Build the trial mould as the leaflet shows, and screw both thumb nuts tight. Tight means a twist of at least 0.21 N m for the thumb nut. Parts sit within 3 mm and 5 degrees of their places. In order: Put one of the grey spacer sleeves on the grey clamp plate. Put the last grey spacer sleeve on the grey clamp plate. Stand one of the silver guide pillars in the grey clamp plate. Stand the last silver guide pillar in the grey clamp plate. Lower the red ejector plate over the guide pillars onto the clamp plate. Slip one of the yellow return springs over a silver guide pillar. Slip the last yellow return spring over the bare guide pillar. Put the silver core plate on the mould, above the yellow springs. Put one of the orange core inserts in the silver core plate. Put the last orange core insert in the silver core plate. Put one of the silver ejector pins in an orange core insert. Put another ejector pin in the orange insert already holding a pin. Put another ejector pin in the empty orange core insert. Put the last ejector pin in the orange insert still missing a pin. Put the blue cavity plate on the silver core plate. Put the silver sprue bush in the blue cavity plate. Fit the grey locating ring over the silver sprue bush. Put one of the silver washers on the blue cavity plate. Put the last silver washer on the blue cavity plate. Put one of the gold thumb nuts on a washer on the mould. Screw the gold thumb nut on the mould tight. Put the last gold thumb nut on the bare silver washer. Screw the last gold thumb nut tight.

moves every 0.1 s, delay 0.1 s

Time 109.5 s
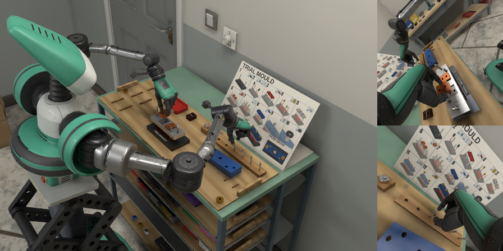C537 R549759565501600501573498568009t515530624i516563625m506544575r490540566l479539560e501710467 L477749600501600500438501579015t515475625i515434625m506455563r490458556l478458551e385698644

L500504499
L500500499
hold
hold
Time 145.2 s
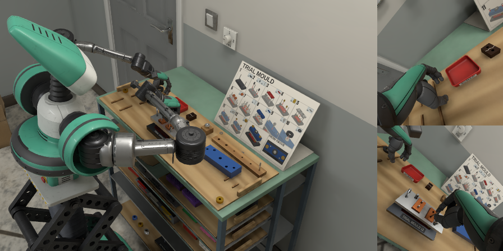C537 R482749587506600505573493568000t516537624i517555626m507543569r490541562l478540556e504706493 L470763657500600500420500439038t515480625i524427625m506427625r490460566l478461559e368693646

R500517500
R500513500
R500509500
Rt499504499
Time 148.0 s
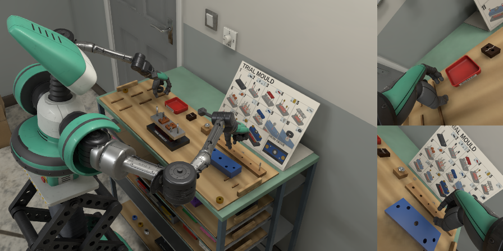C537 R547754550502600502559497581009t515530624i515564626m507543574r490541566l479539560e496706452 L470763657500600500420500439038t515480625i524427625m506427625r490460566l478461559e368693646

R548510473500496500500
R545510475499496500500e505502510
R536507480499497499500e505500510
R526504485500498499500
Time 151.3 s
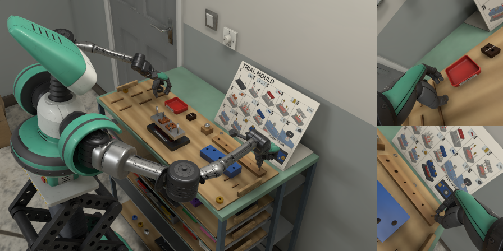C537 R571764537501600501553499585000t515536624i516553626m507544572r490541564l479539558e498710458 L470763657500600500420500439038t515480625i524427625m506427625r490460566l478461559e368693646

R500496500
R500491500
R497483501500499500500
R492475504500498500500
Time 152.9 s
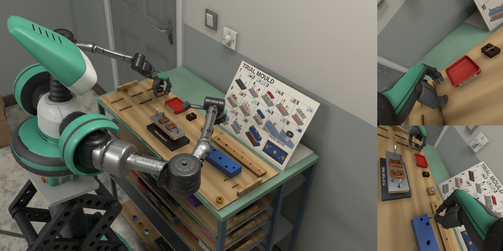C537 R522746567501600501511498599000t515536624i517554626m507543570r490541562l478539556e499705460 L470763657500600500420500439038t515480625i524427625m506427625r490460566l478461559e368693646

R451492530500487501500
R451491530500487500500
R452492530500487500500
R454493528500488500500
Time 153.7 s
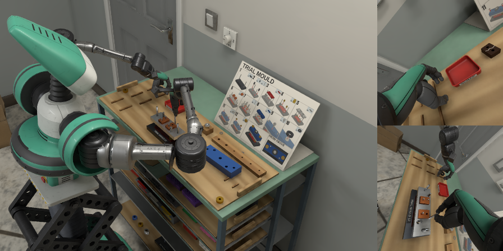C537 R487742589500600502479498598000t515536624i517554626m507543570r490541562l478539556e504704481 L470763657500600500420500439038t515480625i524427625m506427625r490460566l478461559e368693646

R494501503
hold
R500500500
hold
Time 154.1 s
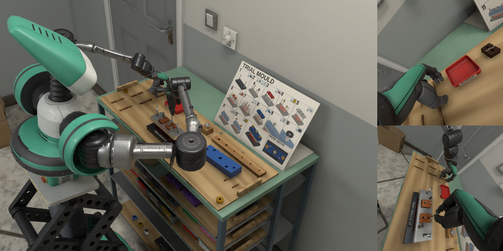C537 R485742591500600501478499597000t515536624i517554626m507543570r490541562l478539556e504704483 L470763657500600500420500439038t515480625i524427625m506427625r490460566l478461559e368693646

hold
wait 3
R500499499503500501500
R501499499505500501500
R502500498506500502500
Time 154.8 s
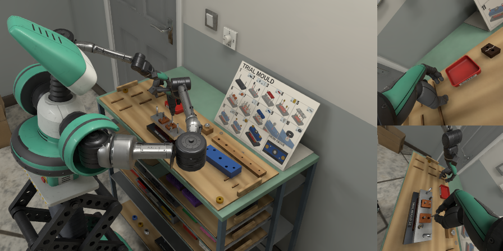C537 R485742591500600502478498597000t515536624i517554626m507543570r490541562l478539556e504704483 L470763657500600500420500439038t515480625i524427625m506427625r490460566l478461559e368693646

R501500499505499502500
R501499499504500501500
hold
R500499500501500500500
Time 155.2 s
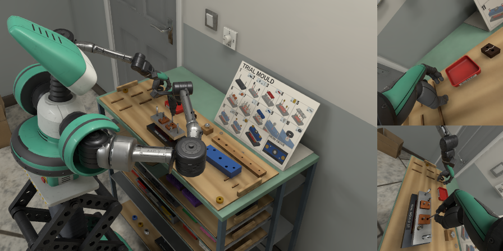C537 R485742590497599510478490597000t515536624i517554626m507543570r490541562l478539556e504706479 L470763657500600500420500439038t515480625i524427625m506427625r490460566l478461559e368693646

hold
hold
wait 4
R499501500
R499503499
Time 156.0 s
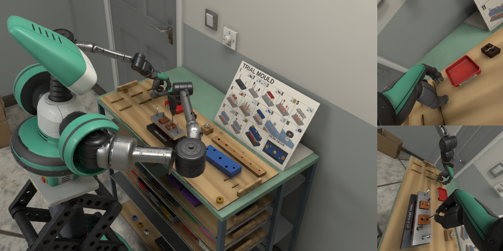C537 R485742590497599511478489597000t515536624i517554626m507543570r490541562l478539556e504706479 L470763657500600500420500439038t515480625i524427625m506427625r490460566l478461559e368693646

R499505499501500501500
R499506498
R500505499
R501504501
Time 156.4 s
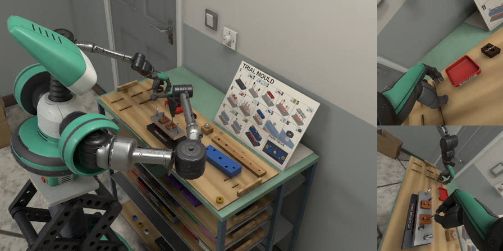C537 R485744590496599512478488597000t515536624i517554626m507543570r490541562l478539556e504707478 L470763657500600500420500439038t515480625i524427625m506427625r490460566l478461559e368693646

R501503502
R500502501
R500502500
hold
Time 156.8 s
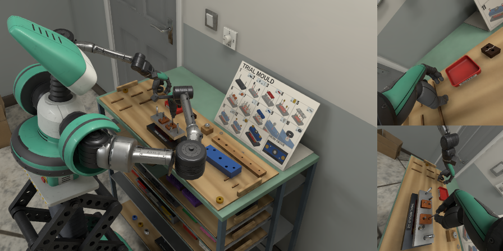C537 R485745591496599512478488597000t515536624i517554626m507543570r490541562l478539556e504708478 L470763657500600500420500439038t515480625i524427625m506427625r490460566l478461559e368693646

R500502499
hold
R499502500
R499503500
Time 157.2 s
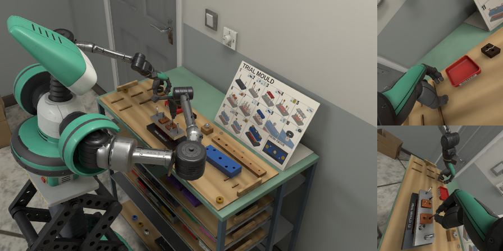C537 R485746590496599512478488597000t515536624i517554626m507543570r490541562l478539556e503708478 L470763657500600500420500439038t515480625i524427625m506427625r490460566l478461559e368693646

hold
hold
R500500500
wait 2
R500505500
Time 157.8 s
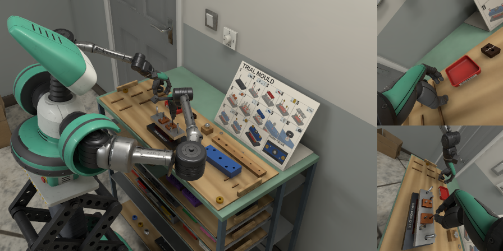C537 R485747590496599512478488597000t515536624i517554626m507543570r490541562l478539556e503709478 L470763657500600500420500439038t515480625i524427625m506427625r490460566l478461559e368693646

R500512500
R500517500
R500518501
R500514501
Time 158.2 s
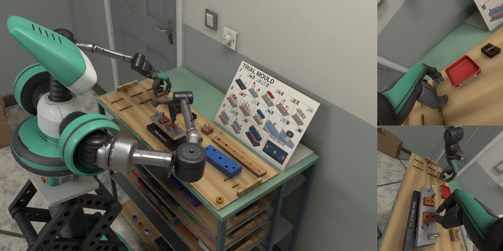C537 R485752591496599512478488597000t515536624i517554626m507543570r490541562l478539556e503710478 L470763657500600500420500439038t515480625i524427625m506427625r490460566l478461559e368693646

R500509500
R500504500
hold
hold
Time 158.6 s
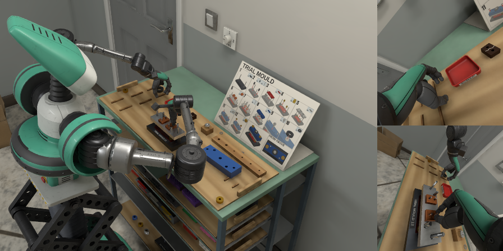C537 R485755591496599512478488597000t515536624i517553626m507543570r490541562l478539556e503712478 L470763657500600500420500439038t515480625i524427625m506427625r490460566l478461559e368693646

R500501500500501500500t502504499l500501499
R500501500500502500500t501501500i500498500l500500499e500496500
R500501500500501500500t500499500i500501500l500500501
R499500500500499500500l500499501
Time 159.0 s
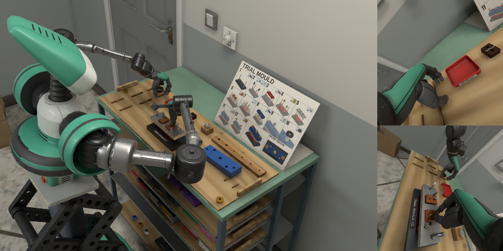C537 R485755591497599512479488597000t515536624i517553626m507543570r490541562l478540556e503712478 L470763657500600500420500439038t515480625i524427625m506427625r490460566l478461559e368693646

R499497500t500498500i500503500
R500492500500499500500t500497500i499504500
R500481500t500496500i499508501
R500474499t500495499i498513499m500500502r500500502l501500501
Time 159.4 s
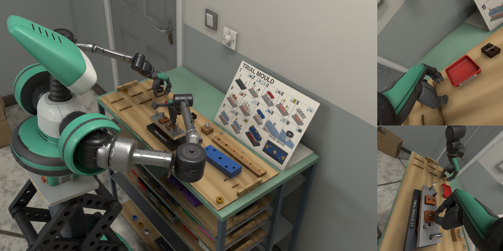C537 R485754591496599512478488597000t515533624i517553626m507543570r490541562l478539557e503711478 L470763657500600500420500439038t515480625i524427625m506427625r490460566l478461559e368693646

R499472499t500497500i498511500m500500503l501500502
R500475500t501500500i499504498m500500504r500499503
R500485500t500503500r500500502l500500502
Rr500500502
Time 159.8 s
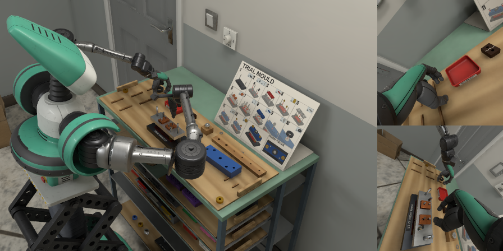C537 R485744591496599512478488597009t515529624i515563626m507543573r490540564l479539558e504707478 L470763657500600500420500439038t515480625i524427625m506427625r490460566l478461559e368693646

Rt500502500i500499500
Rr500500501
Rl501500500
Rt500496501i500506501m499500504r500500501
Rt500482503i499519503m499502520r500497512l501499504
Rt500468502i501530502m497522542r498512541l501501526
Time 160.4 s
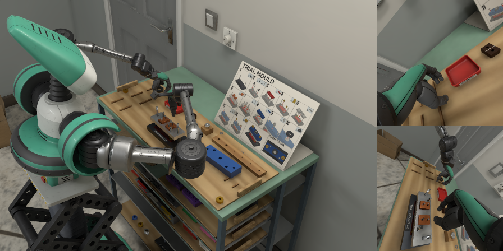C537 R485743591496599512478488597008t515531625i515564626m506543576r490540566l479539560e504707479 L470763657500600500420500439038t515480625i524427625m506427625r490460566l478461559e368693646

Rt500463498i502534498m496555545r496539554l497524546
Rt500471496i505527496m499554530r497565541l492558540
Ri505516496r499549518l491560518
Ri504507498m501518500r501527501l496538499
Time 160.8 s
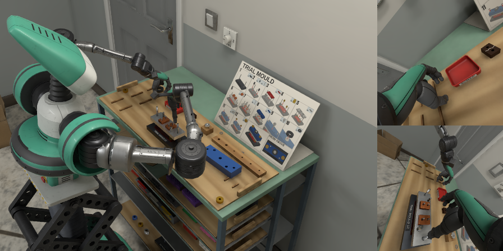C537 R485743591496599512478488597084t515495625i517599626m503588625r487574622l476560606e504707479 L470763657500600500420500439038t515480625i524427625m506427625r490460566l478461559e368693646

Rr501513498l500515495
R500499500t500505501i501497501m500500499r500505498l501501500
R506498495499504500500t500511502i500488502m500490500r500496499l501495503
R514498488499509499500t500515501i500484501m500488500r500489499l501492504
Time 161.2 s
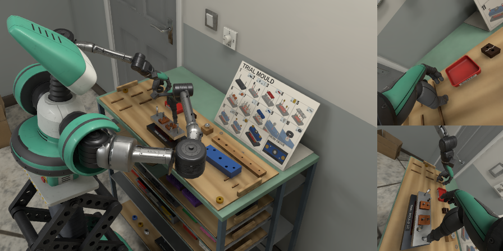C537 R485743591496599512478488597096t515491624i521604624m504603625r487604622l472599605e504707479 L470763657500600500420500439038t515480625i524427625m506427625r490460566l478461559e368693646

R524503478498516499500t500508501i500492501m500499500r500493500l500498501
R533510471498522499500i500501500m500501500r500494500l500498501e495495468
R538515467497526499500t500500499i500498500m500496500r500497500l500498501
R539518467497527499500t500502499i500497499m500495500r500495500
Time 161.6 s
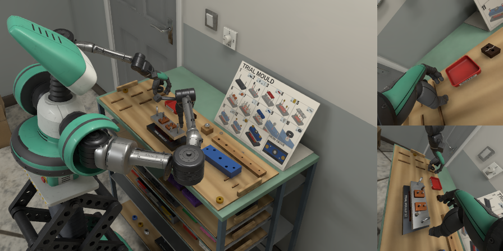C537 R497745581500600509503491600080t515501625i521594626m504597625r487594622l472594608e502706470 L470763657500600500420500439038t515480625i524427625m506427625r490460566l478461559e368693646

R539519467497526499500m500495500
R539520467496526499500t500503500m500499500
R539520467496526499500t500501500i500499500m500497500
R539520467496526500500t500501500
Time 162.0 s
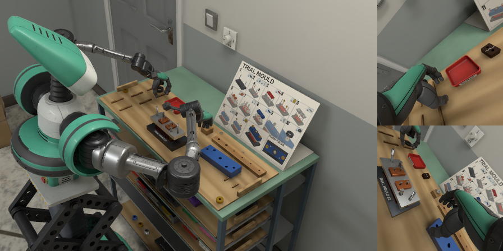C537 R513753568503600504539495592072t515504624i521590625m504592625r488590622l472592608e499706458 L470763657500600500420500439038t515480625i524427625m506427625r490460566l478461559e368694646

R539521467497525500500
R538520468497525500500e495500491
R532516474497521500500
R523510481498515500500
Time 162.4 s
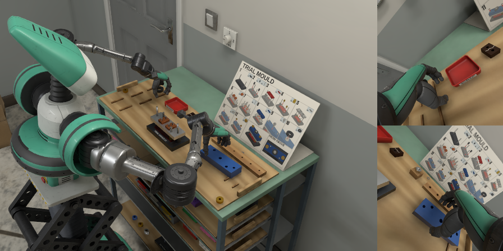C537 R528761554503600499569499573070t515504624i521589625m504589625r488590622l472592608e496708452 L470763657500600500420500439038t515480625i524427625m506427625r490460566l478461559e368694646

R512507489499508500500
R505502496499503500500
hold
hold
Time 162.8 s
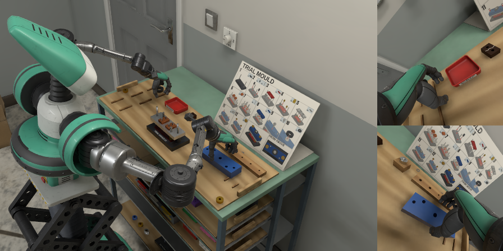C537 R533764550502600497576500565070t515504624i521589625m504589625r488590622l472592608e495708451 L470763657500600500420500439038t515480625i524427625m506427625r490460566l478461559e368693646

hold
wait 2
R500508500t500505500i500495500m500496500r500496500l500496501
R499516500500501500500t500506500i500494500m500495500r500495500l500495501
R499520499t500506500i500494500m500495500r500495500l500495500
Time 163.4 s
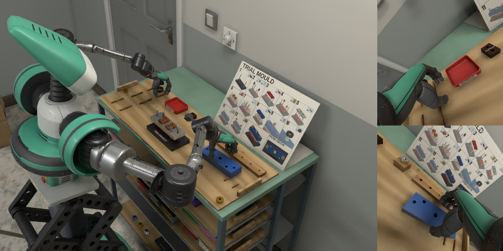C537 R533766550503600496576500565066t515506624i521587625m504587625r488588622l473589609e495708452 L470763657500600500420500439038t515480625i524427625m506427625r490460566l478461559e368693646

R500517500t500505500i500494500m500495500r500495500l500496500
R500511500t500505500i500494500m500495500r500495500l500496500
Ri500495500m500495500r500495500l500495500
Rt500499500i500500501m500499500r500495500l500495500
